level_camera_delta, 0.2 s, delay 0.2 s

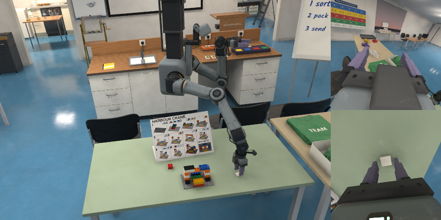R 396 1220 1304, 0 100 1, 30 0 -95, 44. L 567 592 1949, 91 -2 -42, -42 -3 -91, 94. Base. Camera 2014, -3 50 87, 100 6 0

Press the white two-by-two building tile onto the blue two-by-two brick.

R500520500500501500460 L500500500 B500500500
